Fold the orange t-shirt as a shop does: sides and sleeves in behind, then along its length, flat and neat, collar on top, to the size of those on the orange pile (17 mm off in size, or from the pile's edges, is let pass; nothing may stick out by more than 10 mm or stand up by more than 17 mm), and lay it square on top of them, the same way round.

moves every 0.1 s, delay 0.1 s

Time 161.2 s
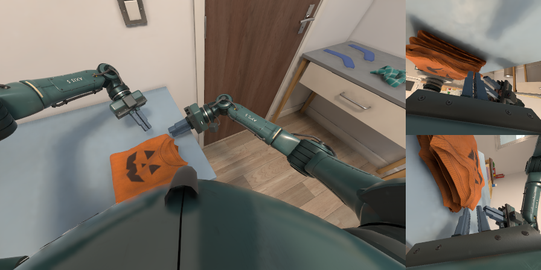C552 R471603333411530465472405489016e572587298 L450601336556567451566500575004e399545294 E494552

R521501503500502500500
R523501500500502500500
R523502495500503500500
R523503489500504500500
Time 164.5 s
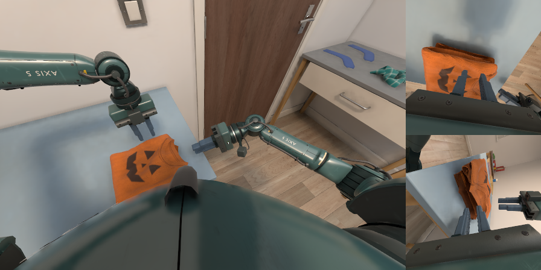C552 R491607318408530476471405492016e597589281 L454595323505600494588498547028e390521286 E494552

L502500495507504505500
hold
hold
L499500500500500500500
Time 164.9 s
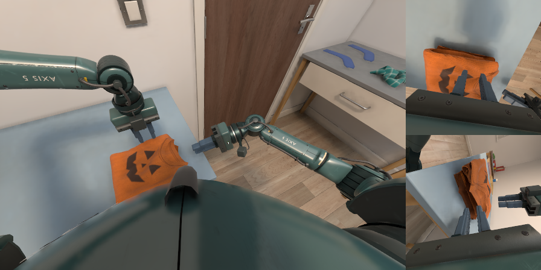C552 R491607318408530476471405492016e597589281 L454595321501600500590499544028e391520286 E494552

hold
L500500500
L501502502
L502504503
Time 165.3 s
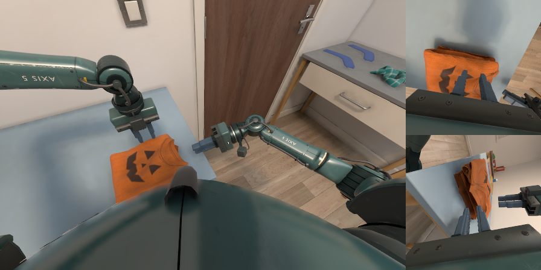C552 R491607318408530476471405492016e597589281 L454595322501600500590499544028e391520286 E494552

L502504504500501501500
L502504504
L502505503
L502505503
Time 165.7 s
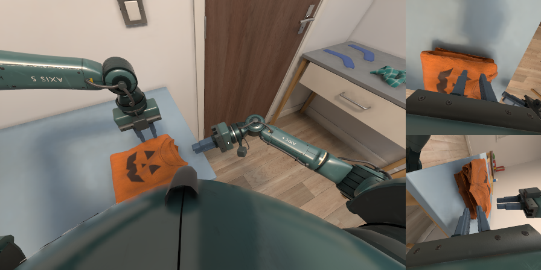C552 R491607318408530476471405492016e597589281 L455597323500600500590500543028e392520287 E494552

L502505503
L502504503
L502505503
L502505502
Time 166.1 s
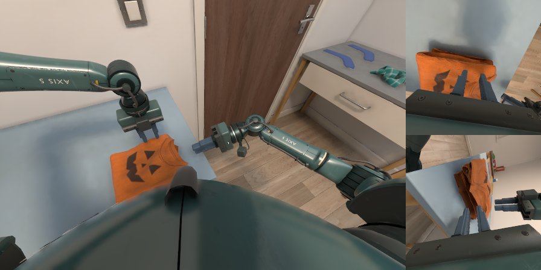C552 R491607318408530476471405492016e597589281 L456599324500600500590500543028e394522289 E494552

L501505501
L501505501
L501506502e503500502
L501506501e503500502
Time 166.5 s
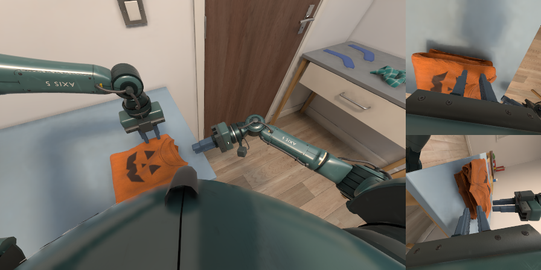C552 R491607318408530476471405492016e597589281 L456601325500600500590500543028e394522289 E494552

L501505500e503501502
L501506499
L500506500
L500506500
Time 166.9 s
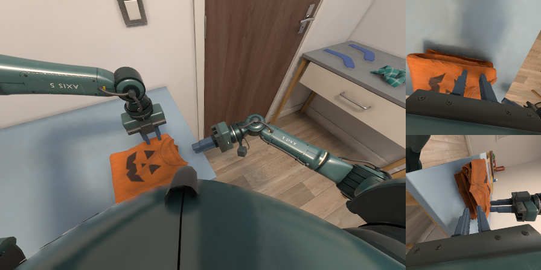C552 R491607318408530476471405492016e598589281 L457603325500600500590500543028e395523290 E494552

L501506499
L501506499
L500506499
L500506499
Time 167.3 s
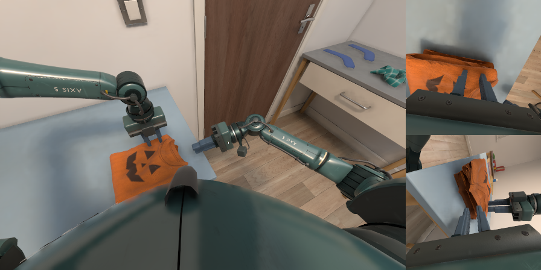C552 R491607318408530476471405492016e598589281 L457606325500600500590500543028e396524291 E494552

L500506499
L501506499
L500506499
L500506499
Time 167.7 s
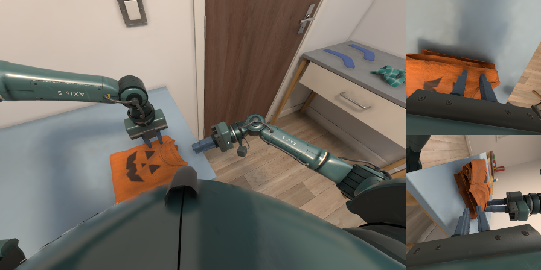C552 R491607318408530476471405492016e598589281 L457608324500600500590500543028e396525291 E494552

L500505499
L501504499
L500504499
hold
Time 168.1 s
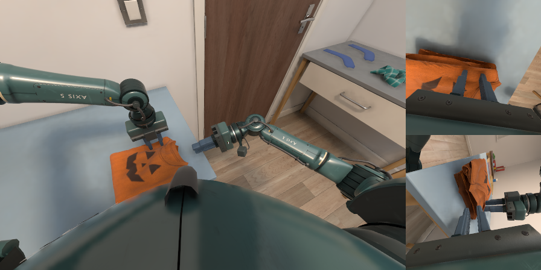C552 R491607318408530476471405492016e598589281 L457610324500600500590500543028e396526291 E494552

hold
hold
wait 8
L500498500
L501495500499499500500
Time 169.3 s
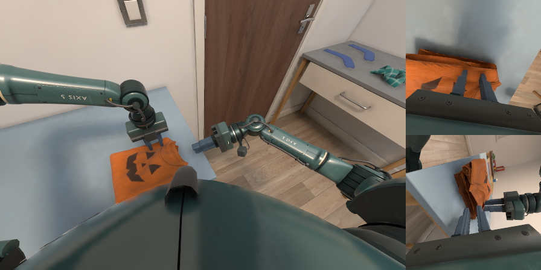C552 R491607318408530476471405492016e598589281 L457610324500600500590500543028e396526291 E494552

L501491500
L500487500
L500484500
L501482499
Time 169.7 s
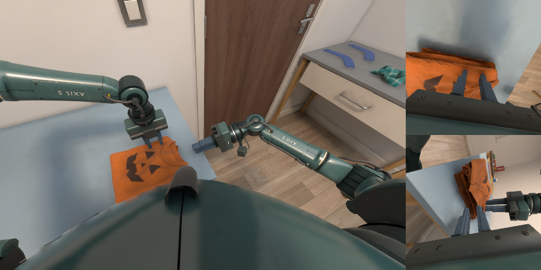C552 R491607318408530476471405492016e598589281 L457607324500600499590500544028e396525291 E494552

L502481497
L502481493
L503484488
L505487484
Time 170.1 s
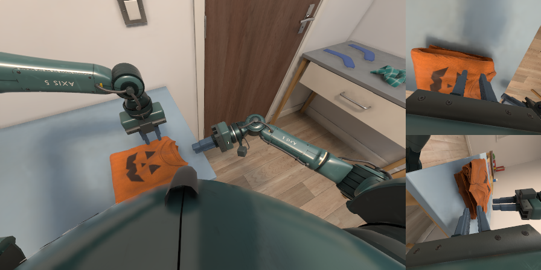C552 R491607318408530476471405492016e598589281 L458598322500600500590500544028e394520289 E494552

L507491482e499491497
L508495482e501492499
L507499484
L505501487
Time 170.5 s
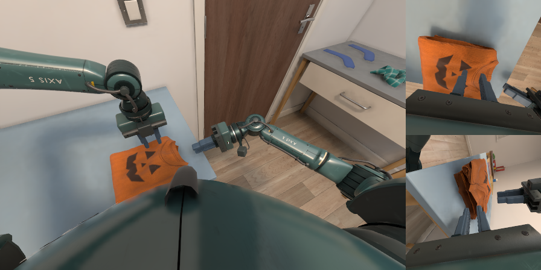C552 R491607318408530476471405492016e597589281 L461595315500600500590500544028e394517288 E494552

L503501491
L502501495
hold
hold
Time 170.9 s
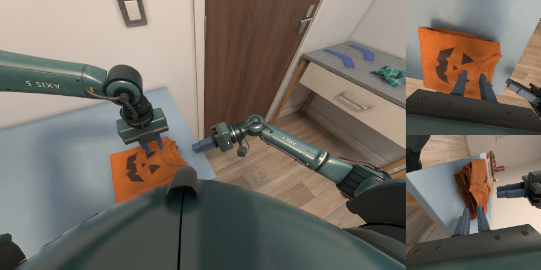C552 R491607318408530476471405492016e597589281 L462595311500600500590500544028e395517288 E494552

hold
L501505498
L501510496
L501515495501501499500
L501516496
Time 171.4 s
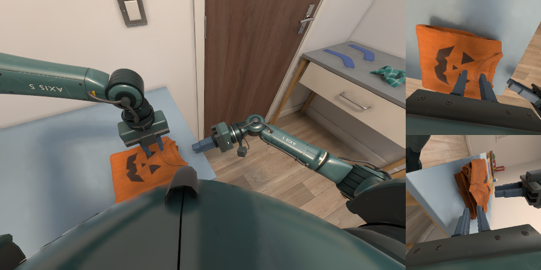C552 R491607318408530476471405492016e597589281 L462597310500600499590501544028e395518289 E494552

L500516497500500500500
L500515499
L500513500
L500511500
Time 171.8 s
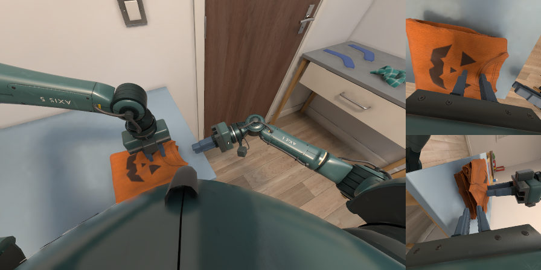C552 R491607318408530476471405492016e597589281 L462604309500600500590500543028e395522290 E494552

L500509500
L500509499
L500507500
L500505500
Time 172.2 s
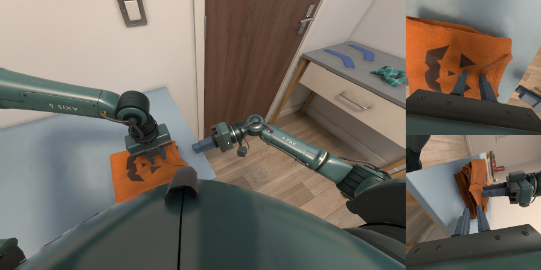C552 R491607318408530476471405492016e597589281 L462608309500600500590500544028e396524291 E494552

L500503500
L500502500
L500499500
L500495500
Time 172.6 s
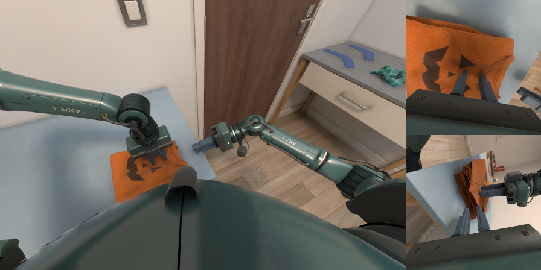C552 R491607318408530476471405492016e597589281 L463610309500600500590500544028e396525291 E494552

L500489500e500491498
L501484499
L504481496
L507480492
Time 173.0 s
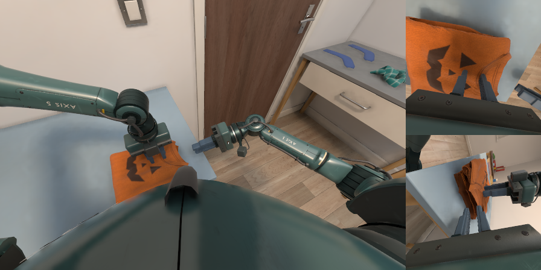C552 R491607318408530476471405492016e597589281 L463606309500600500590500543028e396522290 E494552

L511482487
L516486482
L520492477
L521497475
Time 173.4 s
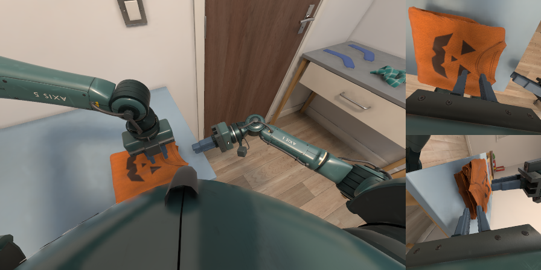C552 R491607318408530476471405492016e598589281 L467598304500600500590500543028e398518291 E494552

L519502476
L516506480e518499510
L512510485
L508512490
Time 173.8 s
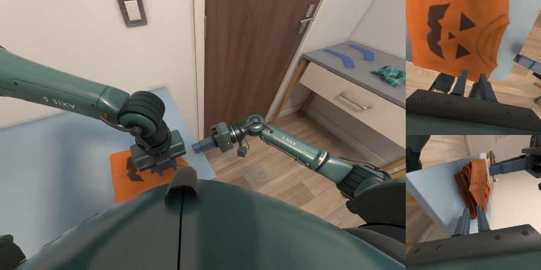C552 R491607318408530476471405492016e597589281 L475598294500600500590500543028e405517295 E494552

L504513494
L501512497
L500510500
L499509501
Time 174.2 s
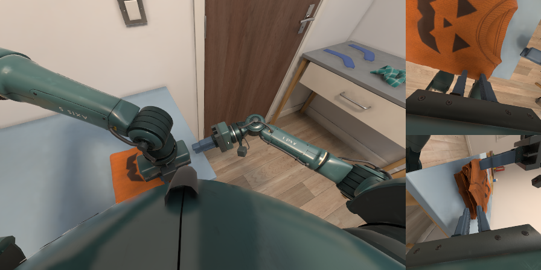C552 R491607318408530476471405492016e598589281 L477603291500600500590500543028e408520297 E494552

L499508502
L499506502
L499505503
L498504504
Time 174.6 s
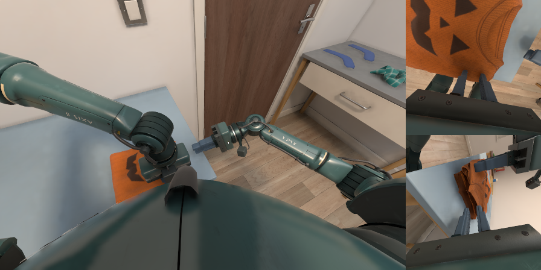C552 R491607318408530476471405492016e598589281 L477607292500600500590500544028e408522298 E494552

L498503505
L498502504
L498503504
L498504504
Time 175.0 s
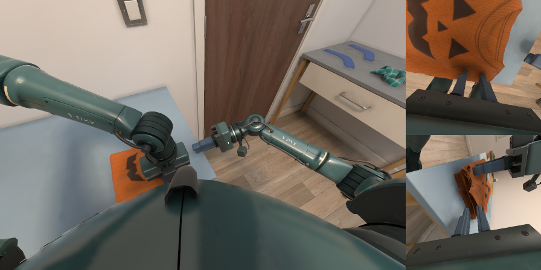C552 R491607318408530476471405492016e598589281 L476608294500600500590500543028e408523298 E494552

L499504503
L499503501
L500503500
L500502500
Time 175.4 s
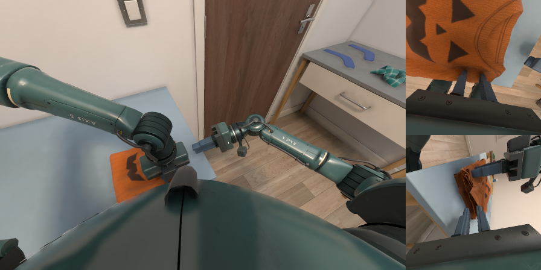C552 R491607318408530476471405492016e598589281 L476609295500600500590500543028e407524298 E494552

hold
hold
L499499501
L499497501
L500493500
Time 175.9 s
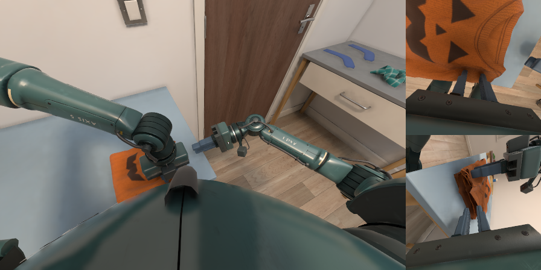C552 R491607318408530476471405492016e597589281 L476609295500600500590500543028e407524298 E494552

L500489500
L499486500
L498484498
L494482495e492486492
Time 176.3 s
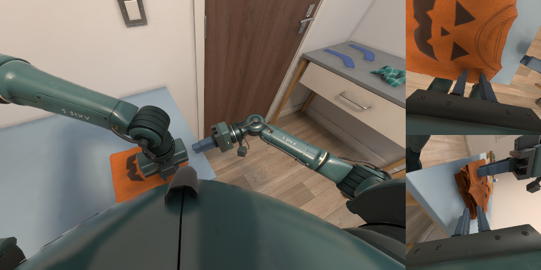C552 R491607318408530476471405492016e598589281 L475605295500600500590500544028e406521297 E494552

L489482492
L482486489
L478492486
L476498484
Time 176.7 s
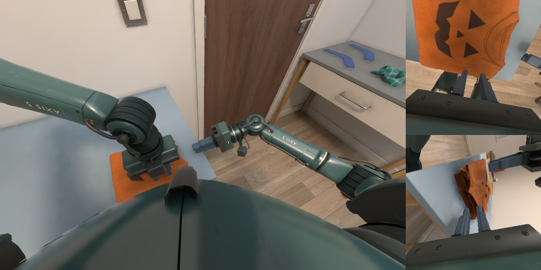C552 R491607318408530476471405492016e598589281 L468598290500600500590499543028e398516290 E494552

L477503485
L481507488
L487511491
L492512495
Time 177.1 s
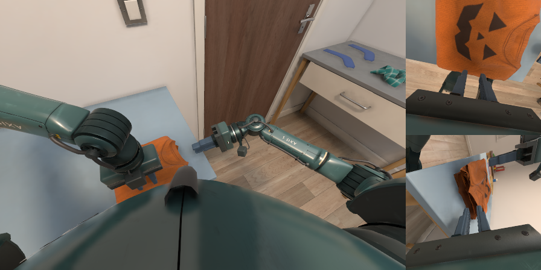C552 R491607318408530476471405492016e598589281 L461600285500600500590499543028e390518285 E494552

L496512498
L498512499e502504503
L500511501
L500509502
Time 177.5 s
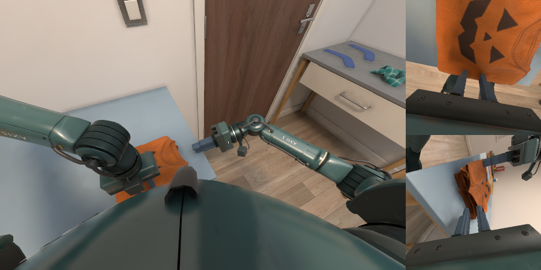C552 R491607318408530476471405492016e598589281 L459605284500600500590500543028e390520285 E494552

L499507502
L498506503
L498506503
L499506503
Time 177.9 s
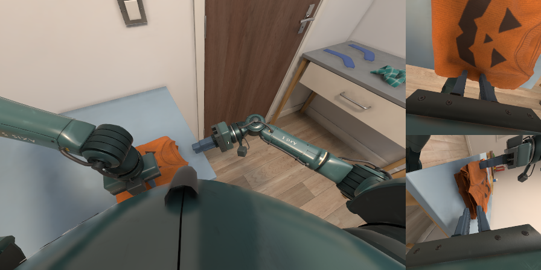C552 R491607318408530476471405492016e598589281 L459608286500600500590500543028e390523286 E494552

L499505502
L500504502
L500502501
L500499501
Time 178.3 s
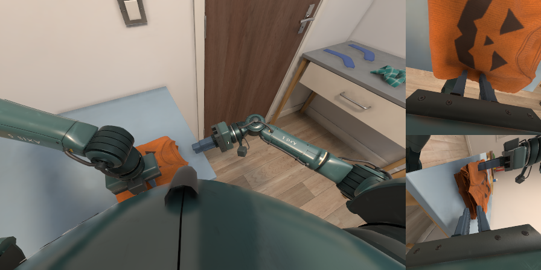C552 R491607318408530476471405492016e598589281 L459610286500600500590500543028e390524286 E494552

L500496500
L500491500
L500487500
L499484501
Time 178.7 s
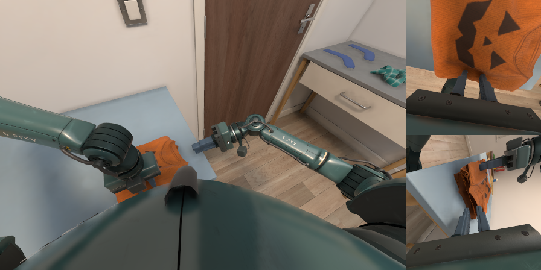C552 R491607318408530476471405492016e598589281 L459606286500600500590500544028e389522285 E494552

L499482503
L498481506
L498482509
L498486512e499489495
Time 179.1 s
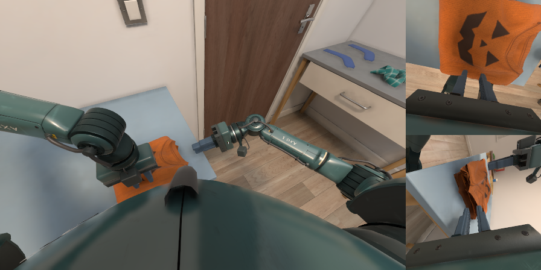C552 R491607318408530476471405492016e598589281 L458599288500600500590500544028e388519283 E494552

L498490514
L498494514
L499497511
L500499506
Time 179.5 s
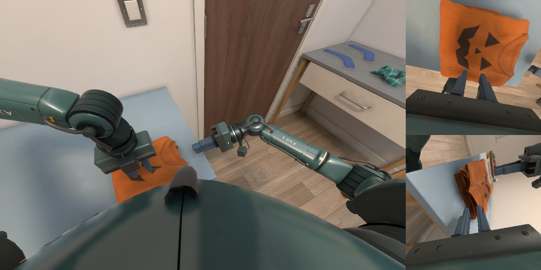C552 R491607318408530476471405492016e598589281 L457596293500600500590500543028e387516281 E494552

L500500502
hold
hold
L504500498
L509501496
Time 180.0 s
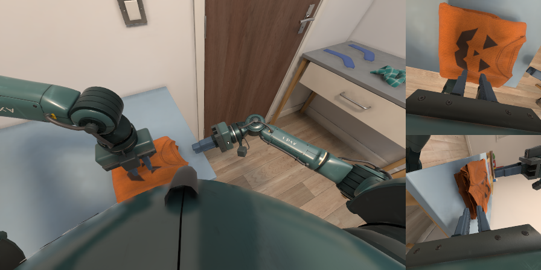C552 R491607318408530476471405492016e598589281 L457596294500600500590500544028e388516281 E494552

L517503493
L523505492
L528507492
L530509492500499500500
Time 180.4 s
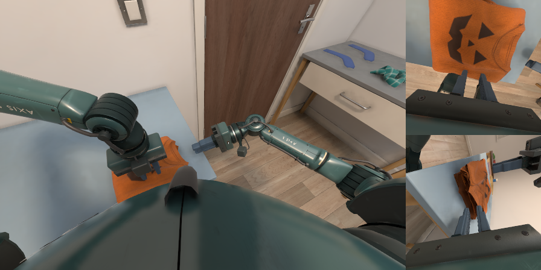C552 R491607318408530476471405492016e598589281 L467598291500600500590500543028e396516289 E494552

L528512492
L524513494500500500500e530506519
L518514496e523505514
L511514497
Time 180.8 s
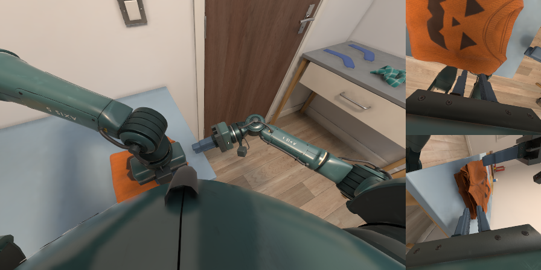C552 R491607318408530476471405492016e597589281 L477603289500600500590500544028e409518297 E494552

L506513498
L503511499
L501510499
L500509499
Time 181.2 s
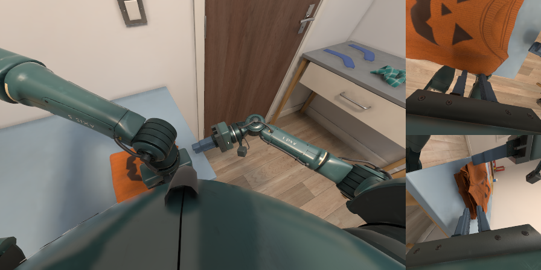C552 R491607318408530476471405492016e598589281 L479607288500600500590500544028e411521299 E494552

L500508499
L500507500
L500506500
L500506500
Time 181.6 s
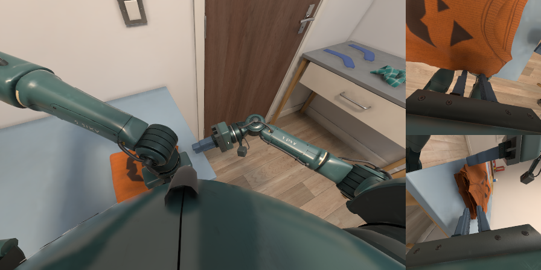C552 R491607318408530476471405492016e598589281 L479611288500600500590500544028e412523300 E494552

L500505501
L499505502
L498504503
L498504503
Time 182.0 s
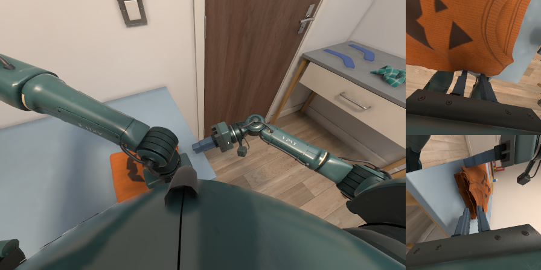C552 R491607318408530476471405492016e598589281 L478613289500600500590500544028e412525300 E494552

hold
L500501502
hold
hold
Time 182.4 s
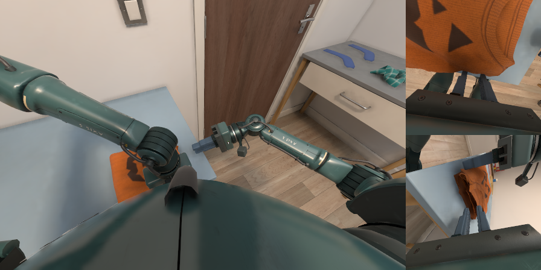C552 R491607318408530476471405492016e598589281 L478613289500600500590500544028e412525300 E494552

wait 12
L500499500
L500498500
L500495499
L500493499
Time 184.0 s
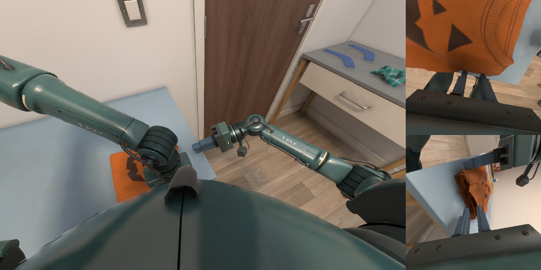C552 R491607318408530476471405492016e598589281 L478613289500600500590500544028e412525300 E494552

L500491499
L500489499
L500486499
L499483500e497486496
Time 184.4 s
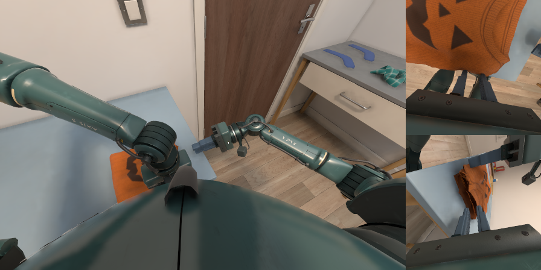C552 R491607318408530476471405492016e598589281 L478608289500600500590500544028e411523299 E494552

L496481501
L492480504
L484481509
R500500500 L476482513
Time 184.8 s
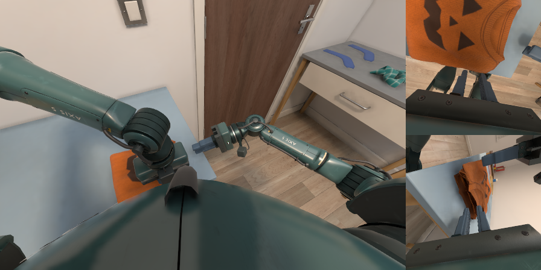C552 R491607318408530476471405492016e597589281 L476601290500600500590500544028e408517297 E494552

L466486519
L459491523
L454494526
L454497526
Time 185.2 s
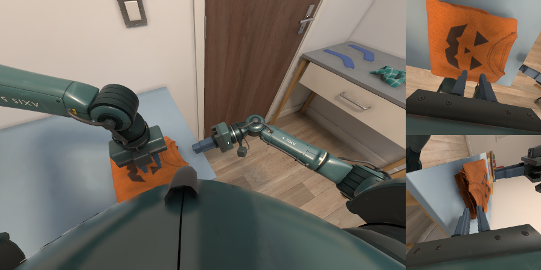C552 R491607318408530476471405492016e597589280 L461596298500600500590500544028e393516286 E494552

L457499525
L462501523e482504478
L470502519
L478502514
